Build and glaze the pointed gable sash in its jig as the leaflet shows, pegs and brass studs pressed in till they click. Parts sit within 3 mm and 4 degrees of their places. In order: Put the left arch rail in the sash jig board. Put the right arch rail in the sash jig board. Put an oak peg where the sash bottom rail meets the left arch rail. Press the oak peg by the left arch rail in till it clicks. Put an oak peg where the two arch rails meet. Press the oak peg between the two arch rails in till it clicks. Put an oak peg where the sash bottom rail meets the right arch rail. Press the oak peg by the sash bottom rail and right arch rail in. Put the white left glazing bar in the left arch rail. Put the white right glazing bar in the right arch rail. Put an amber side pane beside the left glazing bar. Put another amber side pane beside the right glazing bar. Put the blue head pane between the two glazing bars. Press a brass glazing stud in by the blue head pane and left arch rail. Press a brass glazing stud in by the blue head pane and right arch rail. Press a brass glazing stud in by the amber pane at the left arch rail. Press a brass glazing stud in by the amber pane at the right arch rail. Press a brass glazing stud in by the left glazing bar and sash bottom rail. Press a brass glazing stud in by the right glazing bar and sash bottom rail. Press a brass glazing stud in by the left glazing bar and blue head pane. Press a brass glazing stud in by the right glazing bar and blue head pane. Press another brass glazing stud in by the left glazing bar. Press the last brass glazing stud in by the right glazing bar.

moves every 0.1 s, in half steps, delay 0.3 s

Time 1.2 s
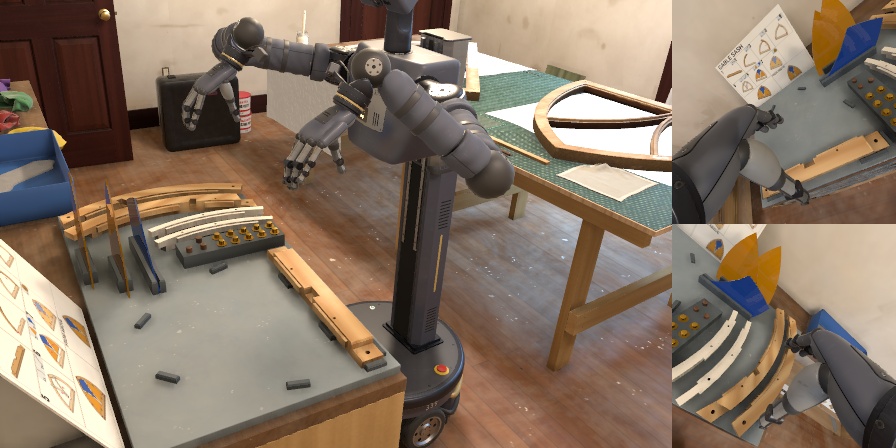C528 R431625614500600500415500447096t515488623i521606624m504606625r487607622l472604602e428600701 L494619527500600500585500553096t515512623i521394624m504394625r487393622l472396602e578619532

hold
R500496500 L500496500
R500488500e500488500 L500488500e500488500
R500476500e500474500 L500476500e500474500
R501464502e500464500 L501462502e500462500
R501454502e500458500 L501454502e497458500
R500444500e502452499 L501444502e493454498
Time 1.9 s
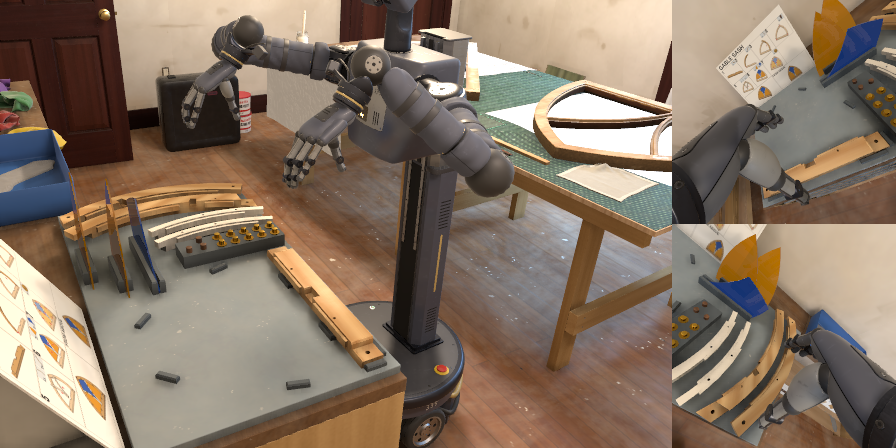C528 R431623614500600500415500447096t515488623i521606624m504606625r487607622l472604602e428599701 L493617527500600500585500553096t515512623i521394624m504394625r487393622l472396602e578618532

R500454500e502458499 L498456501e496460498
R500466500e500466500 L498466501e497468500
R500470500e498468501 L500468500e501466502
R500460500e500460500 L500458500e501458502
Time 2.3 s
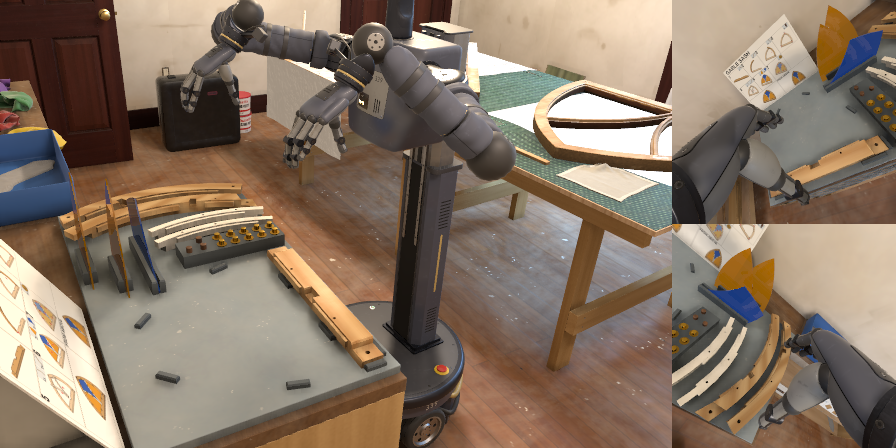C528 R431612614500600500415500447096t515488623i521606624m504606625r487607622l472604602e428590701 L494607527500600500585500553096t515512623i521394624m504394625r487393622l472396602e577609532

R501458502e500458500 L500458500e501458502
R501458502e500458500 L501458502e500458500
R500458500e500458500 L501460502e500460500
R500458500e500458500 L500458500e500458500
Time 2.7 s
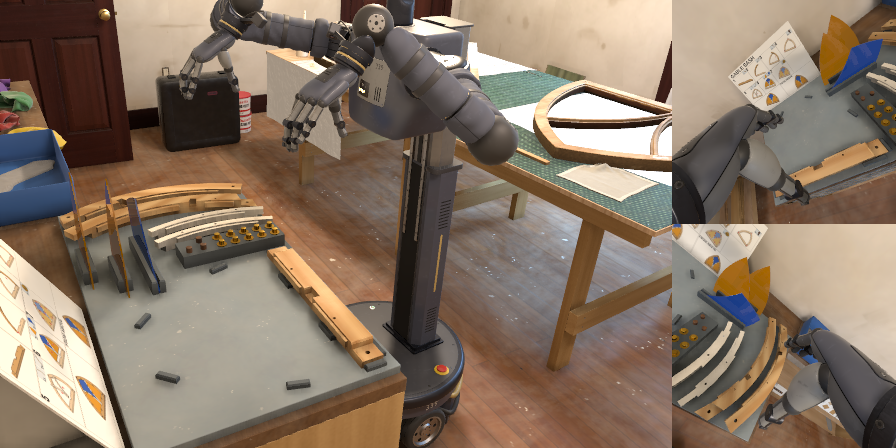C528 R431606614500600500415500447096t515488623i521606624m504606625r487607622l472604602e428582701 L493600527500600500585500553096t515512623i521394624m504394625r487393622l472396602e577601532

R500458500e500458500 L500458500e500458500
R500460500e500460500 L500460500e503458500
R498460501e500460500 L500460500e500460500
R501458502e500458500 L500458500e500460500
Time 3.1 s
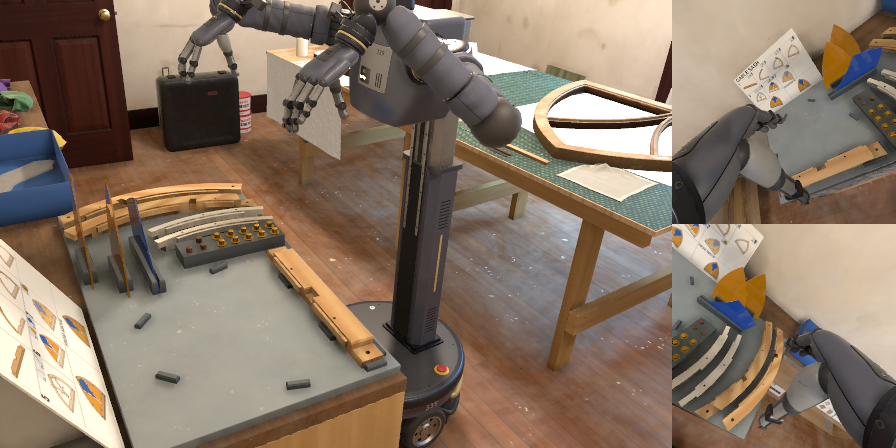C528 R431596614500600500415500447096t515488623i521606624m504606625r487607622l472604602e428573700 L494590527500600500585500553096t515512623i521394624m504394625r487393622l472396602e577592532

R500458500e500458500 L500458500e500458500
R500460500e500460500 L500460500e503458500
R500468500e498464501 L500468500e506462500
R501480502e498474501 L501480502e507472502
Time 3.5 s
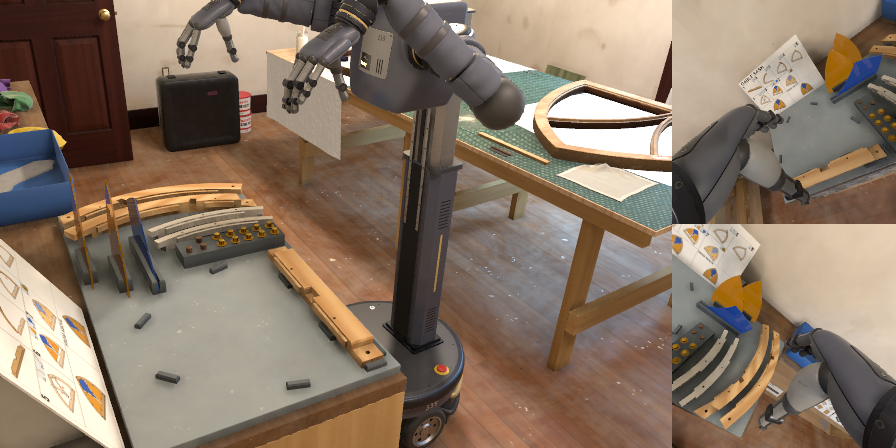C528 R431587614500600500415500447096t515488623i521606624m504606625r487607622l472604602e428564701 L494581527500600500585500553096t515512623i521394624m504394625r487393622l472396602e577584532

R500492500 Le508486501
L500498500
hold
hold
